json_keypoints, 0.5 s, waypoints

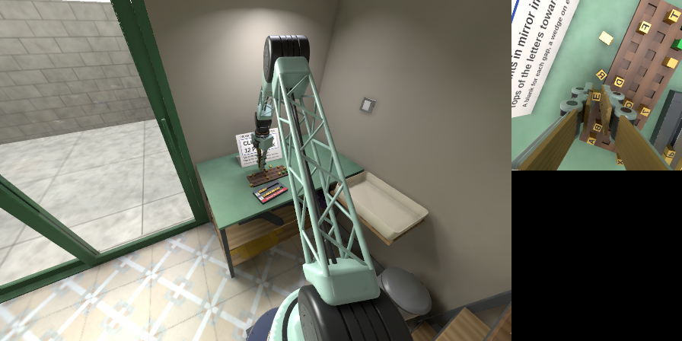R 880 -298 65, 1 0 -100, -97 -24 -1, 13. Base. Camera 56 171 804, 68 -35 -64, -46 -89 0
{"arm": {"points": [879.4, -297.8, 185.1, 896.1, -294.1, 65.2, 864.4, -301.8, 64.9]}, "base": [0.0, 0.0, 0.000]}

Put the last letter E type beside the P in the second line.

{"arm": {"points": [790.8, -278.1, 206.1, 800.5, -275.7, 86.1, 780.8, -279.3, 86.1]}, "base": [-0.1, 0.0, 0.000]}
